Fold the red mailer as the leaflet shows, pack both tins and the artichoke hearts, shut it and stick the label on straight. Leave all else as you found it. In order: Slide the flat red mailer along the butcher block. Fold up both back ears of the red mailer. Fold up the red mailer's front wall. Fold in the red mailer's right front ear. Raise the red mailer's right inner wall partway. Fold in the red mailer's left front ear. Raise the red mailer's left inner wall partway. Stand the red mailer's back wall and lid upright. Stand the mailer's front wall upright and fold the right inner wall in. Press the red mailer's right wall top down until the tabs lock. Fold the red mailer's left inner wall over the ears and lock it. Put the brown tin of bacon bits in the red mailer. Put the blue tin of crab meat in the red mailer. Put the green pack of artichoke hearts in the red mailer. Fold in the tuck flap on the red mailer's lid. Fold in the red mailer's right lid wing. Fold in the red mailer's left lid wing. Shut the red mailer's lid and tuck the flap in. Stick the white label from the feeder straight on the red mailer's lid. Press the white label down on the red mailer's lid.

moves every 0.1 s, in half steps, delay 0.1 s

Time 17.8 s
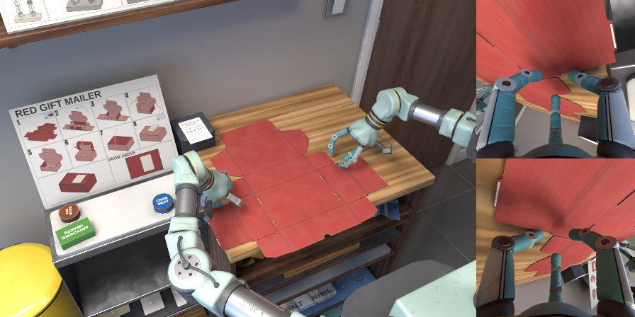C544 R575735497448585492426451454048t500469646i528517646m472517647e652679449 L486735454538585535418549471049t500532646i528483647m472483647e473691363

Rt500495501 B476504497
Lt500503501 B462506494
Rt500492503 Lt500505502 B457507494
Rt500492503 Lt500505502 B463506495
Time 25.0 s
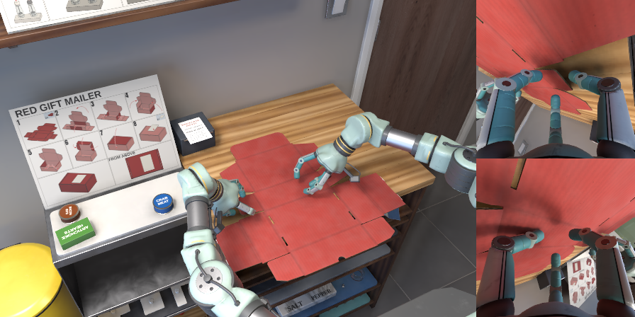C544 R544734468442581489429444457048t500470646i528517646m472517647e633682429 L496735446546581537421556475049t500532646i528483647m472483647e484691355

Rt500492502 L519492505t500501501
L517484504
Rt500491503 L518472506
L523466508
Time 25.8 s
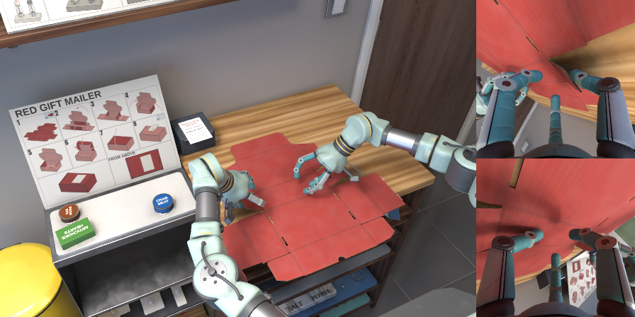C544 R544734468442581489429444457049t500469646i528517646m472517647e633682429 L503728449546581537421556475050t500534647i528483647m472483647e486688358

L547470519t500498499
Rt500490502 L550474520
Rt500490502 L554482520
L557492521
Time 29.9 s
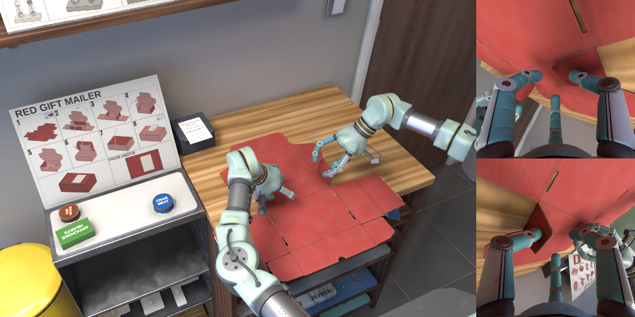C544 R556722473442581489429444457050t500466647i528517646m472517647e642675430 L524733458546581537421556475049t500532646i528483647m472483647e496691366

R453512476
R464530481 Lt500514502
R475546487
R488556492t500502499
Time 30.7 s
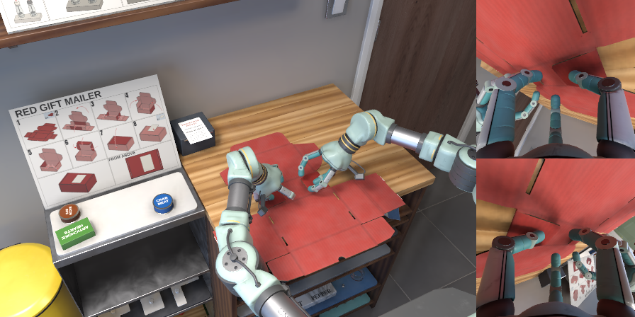C544 R548733469442581489430443457046t500472645i528517646m472517647e636682430 L524733459546581537421556475049t500533646i528483647m472483647e497691366

Rt500494502
Rt500493503
R501500497t500491503 L497506497
R506478499503502492500t500490503 L491486495496498506500
R518452506505502487500t500490503 L483460492494498511500
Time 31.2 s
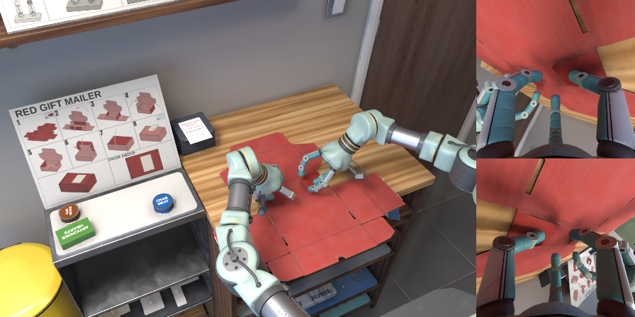C544 R548733469442581489429444457047t500471646i528517646m472517647e635682430 L524732458546581537421556475049t500533646i528483647m472483647e497691366

R542432517507502486500t500491502 L466442482495498513500t500511502
R565426525505502491500 L450430474496498510500t500502500e486458488
R582428530t500502499 L437434464t500493499
R583430528501500497500t500505499 L432436462t500490498
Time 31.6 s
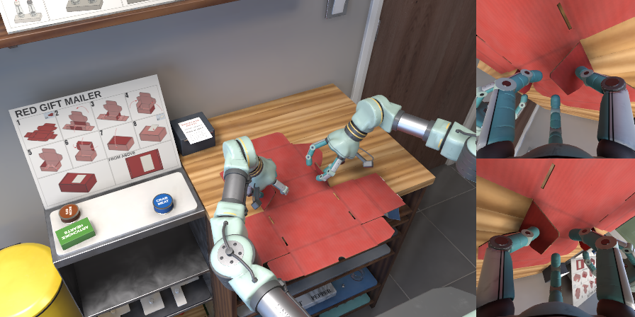C544 R555723473448585493425450456053t500461648i528517646m472517647e638674430 L517724456540585535418550472056t500544649i528483647m472483647e494684365

R580440505507496495500t500505499 L436438458497500503500t500491499
R575454472513490490500 L452444453494500507500t500495499
R565480433521486487500 L494470444485498517500
R558502406526484485500 L535504435478498525500
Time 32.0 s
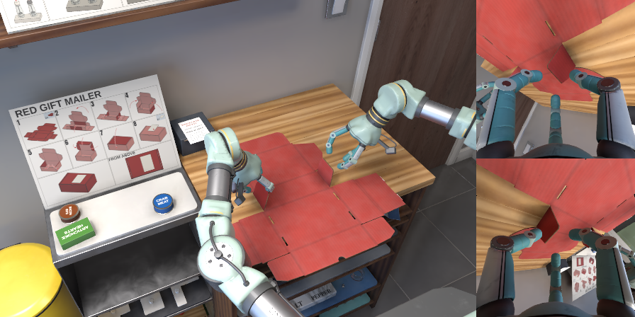C544 R569714474451587496425455452050t500467647i528517646m472517647e650667430 L506714449537587533416547471050t500534647i528483647m472483647e489678361

R550522388529482481500 L568536436472496531500
R550530381531480480500 L579550447468496533500
R548532378530478479500 L583556476468496533500
R546530378531478480500 L579560506470496532500
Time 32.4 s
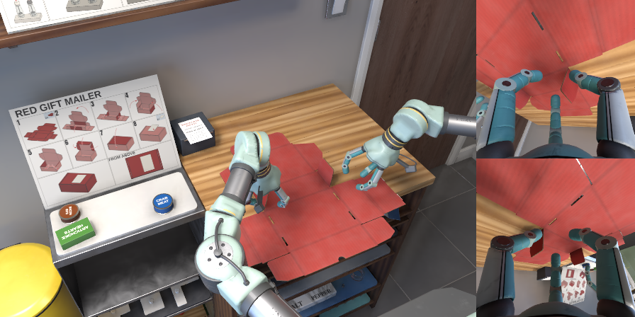C544 R578718455461592507427473437050t500467647i528517646m472517647e667662428 L517720439520596518411525463049t500533647i528483647m472483647e487675359

R533530377530478479500e513468490 L573560534473498529500
R516530378532478478500e481466497 L566556548477498527500
R495528380532478478500e438460502 L547538539484498518500
R477528384534478477500 L523518518491498510500
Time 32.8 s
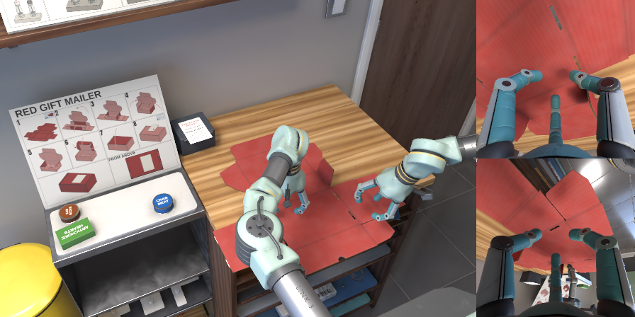C544 R584723435470593521434496425050t500467647i528517646m472517647e671657426 L529731444503600502409503459049t500533647i528483647m472483647e505674373

R466526389532478478500 L504502500
R458524392533478480500 L498498494
R468518420524484485500
R484508457
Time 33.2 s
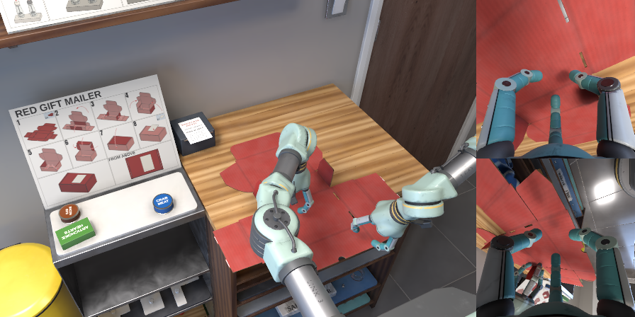C544 R579728417478591536445519419050t500467647i528517646m472517647e652650426 L530732445500600500409500458049t500533647i528483647m472483647e513674377

hold
R504498498
hold
hold
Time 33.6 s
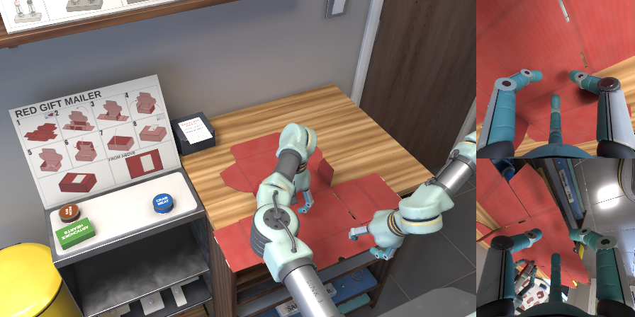C544 R578729414479590539447523418050t500467647i528517646m472517647e644648425 L530732446500600500409500459049t500533647i528483647m472483647e513674377

R497518499 L498514496
R494540502 L498534494
R492556508e483542511 L498544496
R492552512 L498540496
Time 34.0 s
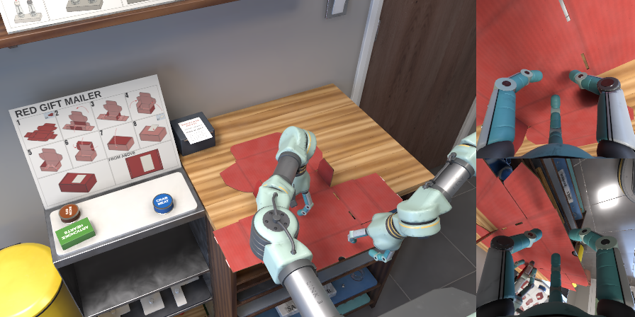C544 R577733414479590538447523418050t500467647i528517646m472517647e643651426 L530736445500600500409500459049t500533647i528483647m472483647e513675377

R492536517 L499526498
R493518518 L500522496
R490504522
R493498518
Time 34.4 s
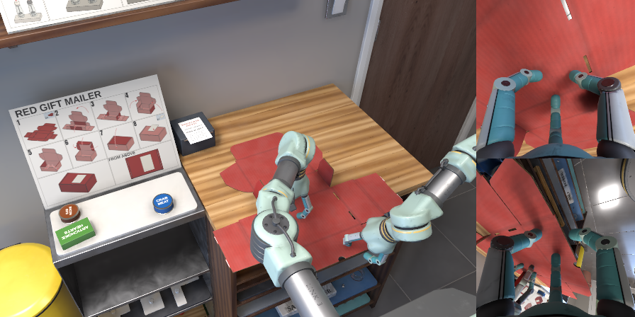C544 R576739417479590539447523418050t500467647i528517646m472517647e641656427 L530738446500600501409500459049t500533647i528484646m472484646e513678377

R493494514 L498522496m499499500
R496492506 Li501499501
R495486504
R495482504i499499500 Lm498499501
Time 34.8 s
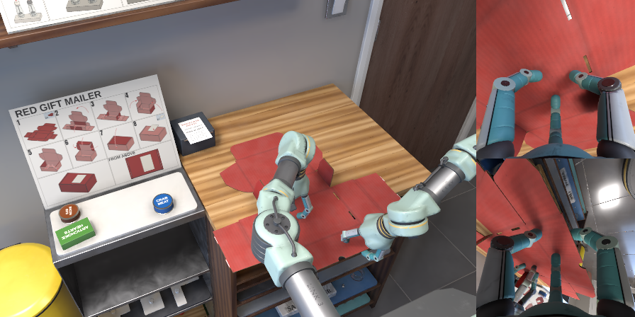C544 R575739419479590538447523418051t500467647i530517647m472517647e642656428 L530738446500600500409500459049t500533646i528484646m472484646e513678377

R496478506
R497474508
R495470509i496497499
R494466511
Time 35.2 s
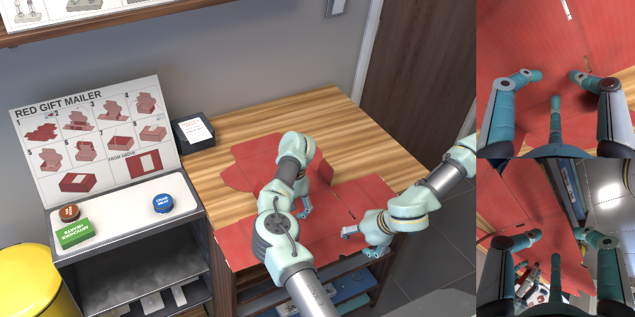C544 R575735420479590538447523418053t500467647i532519648m472517647e643654427 L530738446500600500409500459049t500533646i528484646m472484646e513678377

R492468512i494495499 Li501499502
R494470511i492495498e506478493 Lm498499502
R492468517i491495498
R489462524i490495497
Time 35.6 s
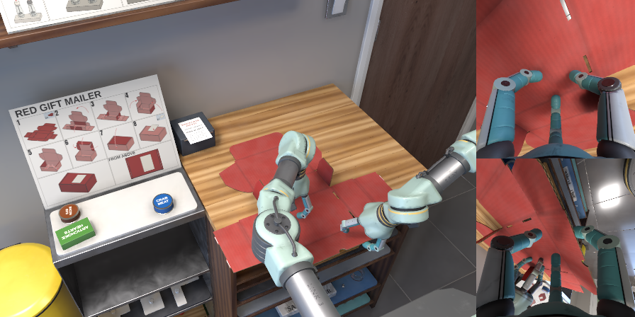C544 R574731422479590538447523418054t500467647i534518648m472517647e644651426 L530738446500600500409500459049t500533646i528484646m472484646e513678377

R484460533i489495497 Lt500499501i502499502
R478460540i488495497
R476464545i488495497
R474470550i488495497 Li503500502m498498501
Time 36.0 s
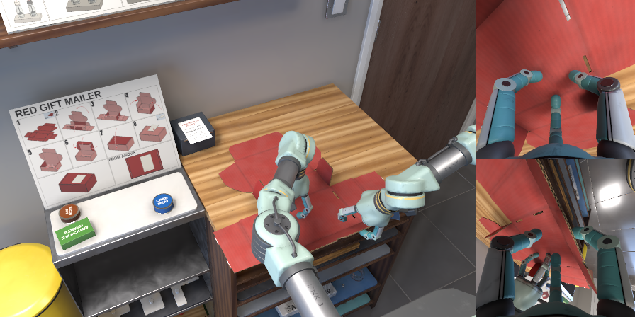C544 R572724427479590538447523418052t500467647i531517647m472517647e646648425 L530738446500600501409500459049t500533647i527483646m471484647e513678377

R474476552
R473484555i490496498
R473494555i492497498 Li504500502
R473502555
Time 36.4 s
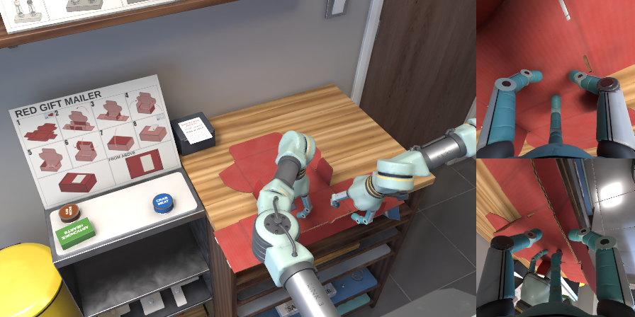C544 R567721436479590538447523418049t500467647i527515646m472517647e646647425 L530738446500600500409500459049t500533647i527483647m471484647e513678377

R475510550
R478514544i494498499e480516504 Lt500501500
R482516534i495498499 Li505500502
R490512522i496498499 Lm498497501
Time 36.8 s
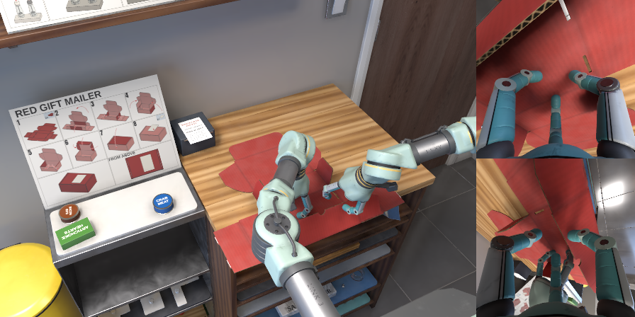C544 R564722444479590538447522418048t500467647i525516646m472517647e643650426 L530738446500600500409500458049t500533647i528483647m471484647e513678377

R500490496 Lm498497501
R513464469i498498500
R528446443498500501500
R540444424495500504500i499499500 Li506500502
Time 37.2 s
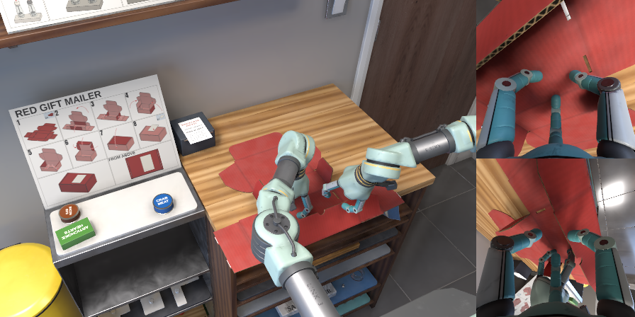C544 R564720443479590538447523418048t500467647i525515646m472517647e643649425 L530738446500600500409501458049t500533647i528483647m471484647e513678377

R559460423482506514500i500499500
R573478432468510527500i501500500
R587496444455516537500i503501500e657560505 Lm498496501
R590504451451516543500i503502501e670580495
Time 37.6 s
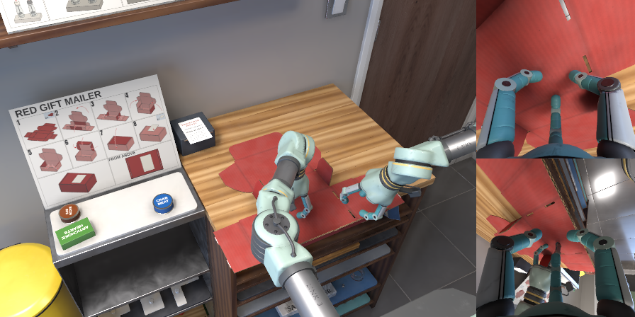C544 R574714430471591529443508419048t500467647i525515646m472517647e655646424 L530738446501600500409501458049t500533647i528483647m471484647e513678377

R585512455449518543500e666590482 Li507500502
R576518459447516544500i502501500e654600469
R560530468446516542500e636602462
R543542478447516544500
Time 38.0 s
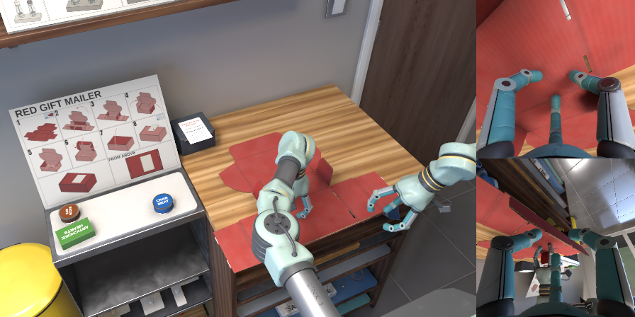C544 R588716422449586505438468429050t500467647i528516647m472517647e684660422 L530738446500600500409500458049t500533647i528483646m472484646e513678377

R529554486449516543500
R518560490451516543500 Li508500502
R511546495463512531500
R504526498479508518500
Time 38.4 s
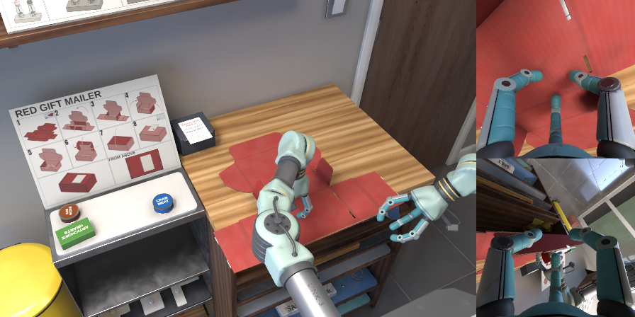C544 R593725419429569487445433450050t500467647i529517646m472517647e702678415 L530738446500600500409500458049t500533647i528483646m472484646e513678377

hold
Lm497495501
hold
hold
Li509500502
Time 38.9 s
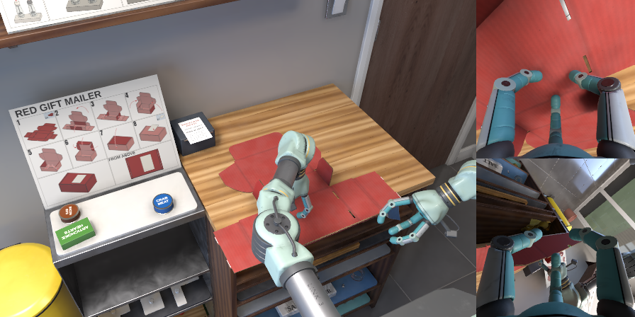C544 R593727419425565485447428455050t500467647i529517646m472517647e705682413 L530738446500600500409500458049t500533647i528483646m471483646e513678377

R498498501
R496500502
hold
Lm497496502
R497498499
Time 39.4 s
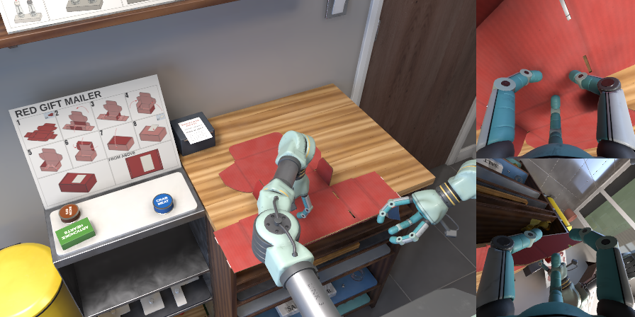C544 R593727419425565485447428455050t500467647i529517646m472517647e705682413 L530738446500600500409500458050t500533646i528483646m471483646e513678377

Li509501502
hold
R497496508 Li510501502
R495490530500498500500
R491484551
R489478566500496500500
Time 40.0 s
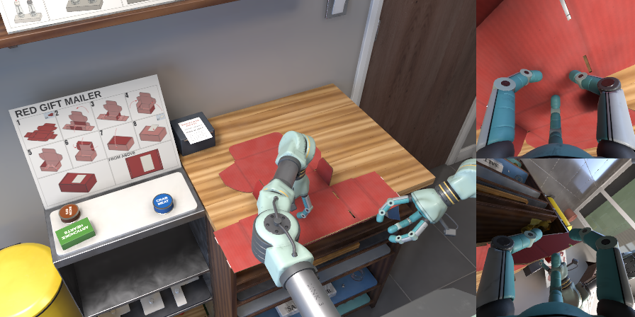C544 R593726421425565485447428455050t500467647i529517646m472517647e704682413 L530738446500600501409500458050t500533647i528483646m472483646e513678377

R485476567 Li510500503
R480476565
R471476560
R460478554
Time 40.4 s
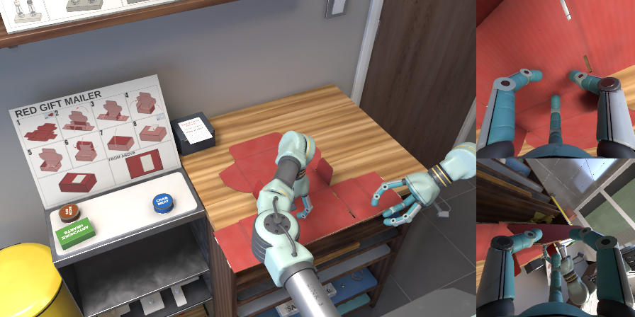C544 R591723432426565483448428454050t500467647i529517646m472517647e700682417 L530738446500600501409500458050t500533647i529484646m472483646e513678377

R452480544
R442480527
R438480507e446486527
R437480484e453484522
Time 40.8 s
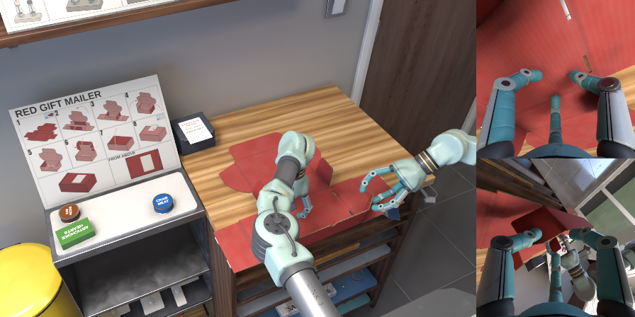C544 R583720441426565483448428454051t500466647i529517646m472517647e691681421 L530738446500600500409500458050t500533647i529484646m472483647e513678377

R443484463t500502499e463484516 Lm496496502
R449492448e472492512
R457500440t500503499e480496509
R464508437e481496506
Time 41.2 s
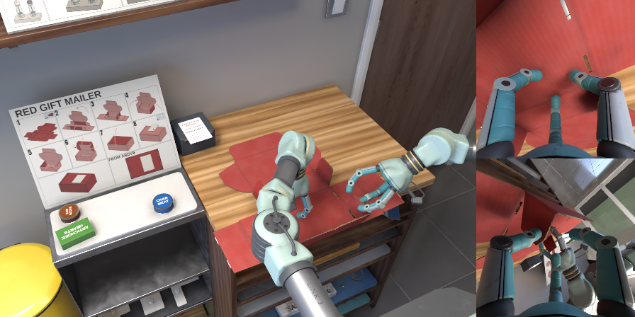C544 R573717436426565484448428454051t500466647i529517646m472517647e684678425 L530738446500600500409501458050t500533647i529484646m472483647e513678377

R473518436
R482530436
R490526446 Li510499503
R495518463
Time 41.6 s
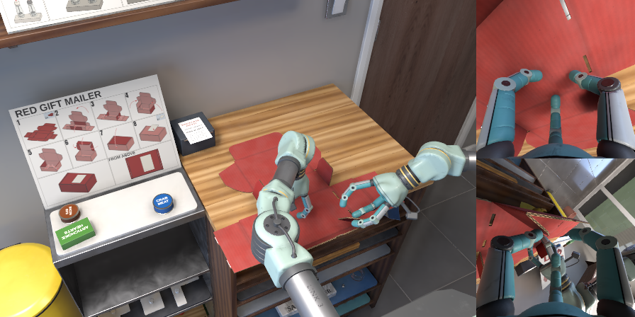C544 R568720425426565484448428454049t500468646i529517646m472517647e681677425 L530738446500600501409501458050t500533647i529484647m472483647e513679377

hold
Rt500500501
Rt500499501
hold
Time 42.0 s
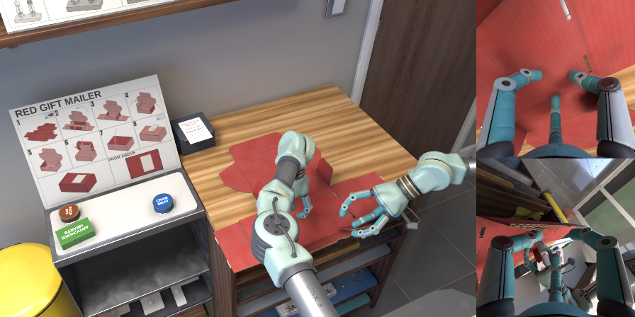C544 R568722421425565484448428454049t500468646i529517646m472517647e681678425 L530738446500600501409501458050t500533647i529484647m472483647e513679377

R499492503 Lm495496501
R500460511
R504426524t500498500
R516406539
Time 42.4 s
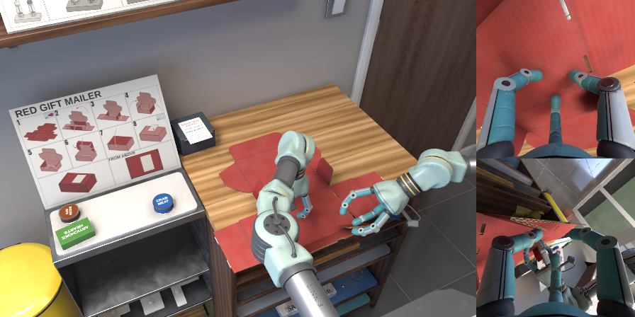C544 R568719422425565483448428454050t500468647i529517646m472517647e682677425 L530738446500600500409501458050t500533647i529484647m471483647e513679377

R534416549
R563448560497500499500t500501500
R585480566t500501500
R600502573497500497500 Lm496497502
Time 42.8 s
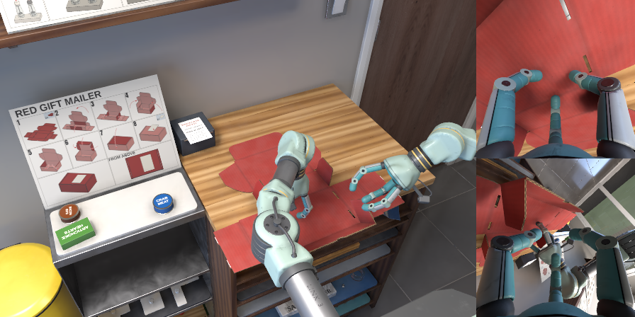C544 R575706431426565483447428455050t500467647i529517646m472517647e685672423 L530738446501600500409501458050t500533647i528484647m471483647e513679377

R603510574497500497500
R601512574
R600516573497500497500 Li510498503m496497502
R599526569497500499500 Li510498502
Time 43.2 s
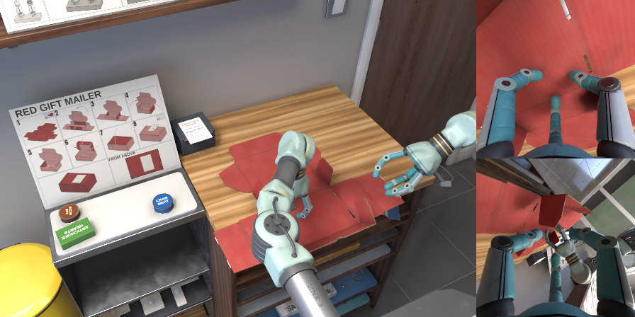C544 R594708444426565482447428456050t500467647i529517646m472517647e696675419 L530738446500600500409501458050t500533647i529484647m471483647e513679377

R594542562497500499500
R583568552497500499500 Lm497498501
R567588541
R553604527
